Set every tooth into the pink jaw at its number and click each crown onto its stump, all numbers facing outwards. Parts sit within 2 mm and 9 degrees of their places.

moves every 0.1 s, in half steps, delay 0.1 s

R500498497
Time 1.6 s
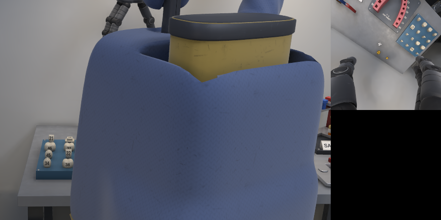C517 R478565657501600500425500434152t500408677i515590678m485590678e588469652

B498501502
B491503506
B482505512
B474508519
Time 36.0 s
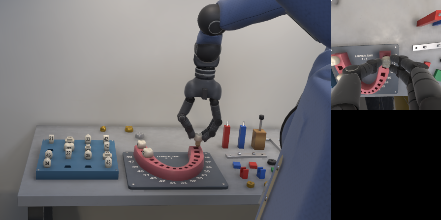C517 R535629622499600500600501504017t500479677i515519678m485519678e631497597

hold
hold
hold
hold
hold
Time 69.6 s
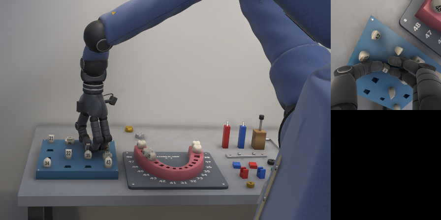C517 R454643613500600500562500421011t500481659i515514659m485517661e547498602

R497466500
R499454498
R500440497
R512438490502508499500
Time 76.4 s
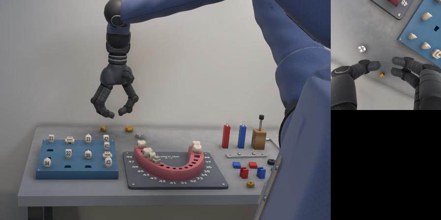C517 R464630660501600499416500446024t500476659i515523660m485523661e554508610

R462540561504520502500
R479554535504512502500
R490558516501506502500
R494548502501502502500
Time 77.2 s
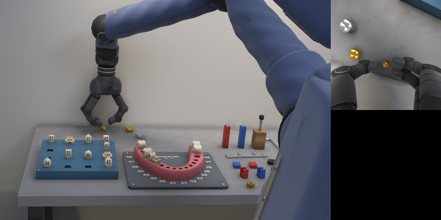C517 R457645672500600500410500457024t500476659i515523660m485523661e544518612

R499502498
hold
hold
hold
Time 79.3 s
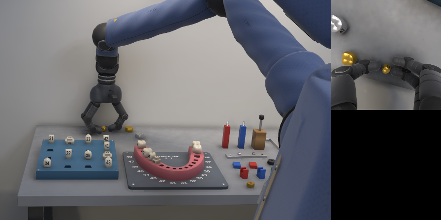C517 R458651673500600500408500460024t500476659i515523660m485523660e544522614

Rt500505500i500495500
Ri500495500m500495500
Rt500503500i500495500m500495500
Rt500499500i500495500m500498500
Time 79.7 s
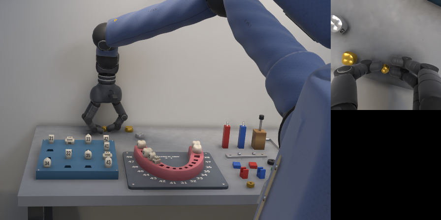C517 R458651673500600500408500460015t500480659i515518660m485518661e544522614

Ri500495500m500500499
Rt500500499i500500499m500498499
Rt500503498i500500499m500497498
hold
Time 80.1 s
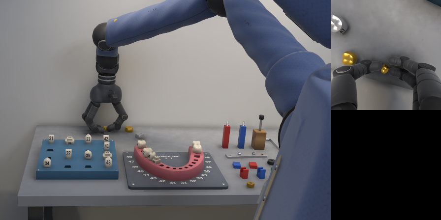C517 R458651673500600500408500460014t500479659i515514660m485517660e544522614

Rt500503499i500499500m500496499
hold
hold
R502492490t500503499
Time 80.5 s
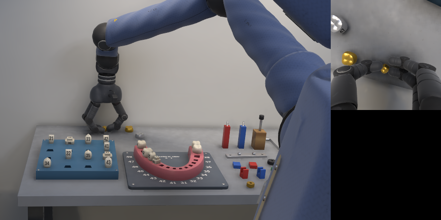C517 R458651673500600500408500460012t500481658i515514659m485517660e544522614

R508486478i500499500
R517488461m500496498
R522496451
R520506461
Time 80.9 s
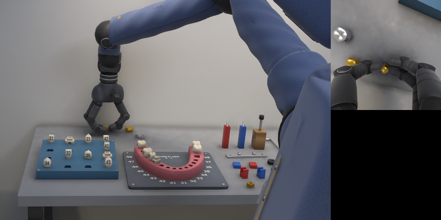C517 R461649666500600501408500460011t500481658i515513659m485517660e551519615

R510512477
R500512490
hold
hold
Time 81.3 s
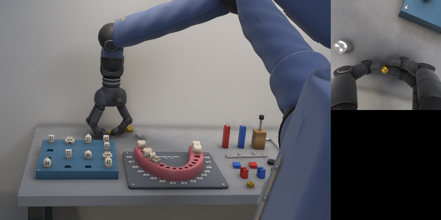C517 R462651663500600500408500460011t500481658i515513659m485517660e553519615

hold
R499500498
Rm500496499
R499500498t500501500m500499500
Rt500499500i500501500m500501500
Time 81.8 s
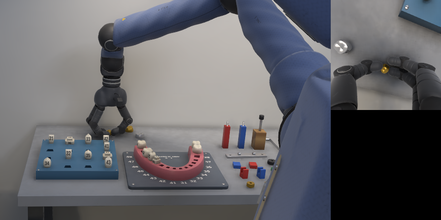C517 R463651663500600500408500460011t500481658i515513659m485517661e553519615

R499496498t500498500i500503500m500502500
R499492498t500496499i500504500m500503499
R497482497t500495500i500505500m500504500
R496472498t500497500i500505500
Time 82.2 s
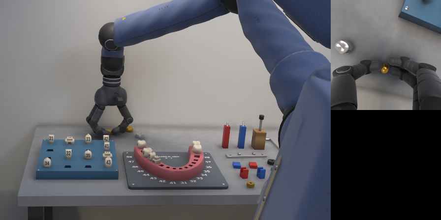C517 R463650663500600500408500460017t500478658i515516659m485519660e554518615

R496470498t500497501i500507501m500504500
R499476498499494498500t500499500
R499482498500472497500t500499500
R497484500502450499500
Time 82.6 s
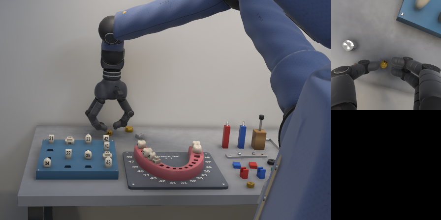C517 R463645663500600500409500458025t500475659i515522660m485523661e554516614

R498484501502432499500
R501486502500422500500
R500486503500418500500
R501492504502418499500
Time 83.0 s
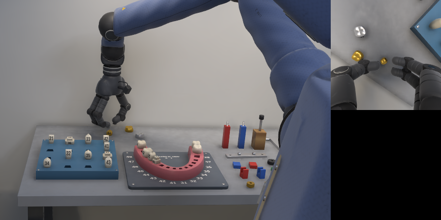C517 R463641663500600500443500418026t500475658i515523660m485524660e551508610

R501500504502418499500
R501510504502420499500
R501514504502428499500
R498516501500440500500
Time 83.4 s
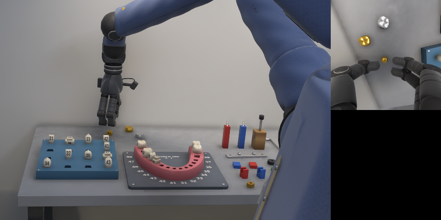C517 R464641665500600500498500400026t500475658i515523660m485524660e547503606

R499516498500462500500
R499514498500484500500
R499510498500496500500
hold
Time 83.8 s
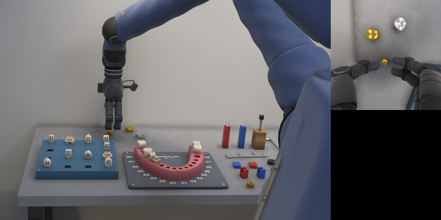C517 R464644665500600500522500402026t500475658i515523660m485524660e545503605

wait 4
R497502500
hold
hold
hold
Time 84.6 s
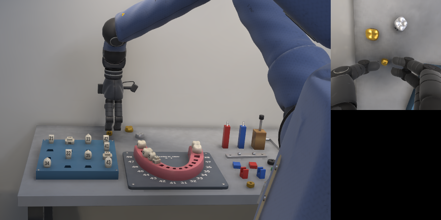C517 R464645665500600500522500402026t500475658i515523660m485524660e545504605

R503506503
R503512507502502499500
R502520506
R498524501
R499524498
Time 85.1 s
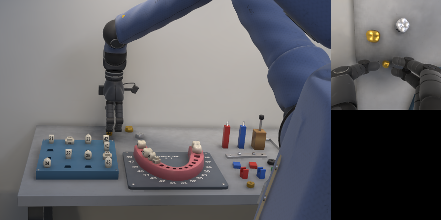C517 R465648666500600500521500402026t500475658i515523660m485524660e545506606

R499518498
R497512497
R497508497
hold
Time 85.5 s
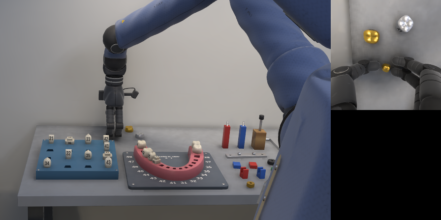C517 R465651666500600501521500402026t500475658i515523660m485524660e544507607

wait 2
R497502500
R497504500
hold
R499504498
Ri500501500
Rm500501500
hold
R499502498
R499500498t500505500i500497500m500497500
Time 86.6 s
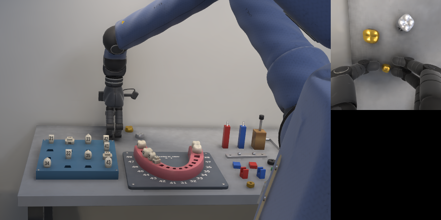C517 R465652666500600500521500402026t500475658i515524660m485524660e544507607

Ri500496500m500496500
Rt500505500m500496500
Rt500503500i500496500m500496500
Rt500503500i500496500m500496500
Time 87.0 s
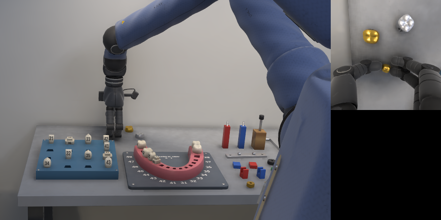C517 R465652666500600501521500402017t500480658i515520660m485520660e544507607

Ri500496500m500496500
Rt500498500i500496500m500500501
Ri500496501m500501500
Rt500501499i500501500m500499499
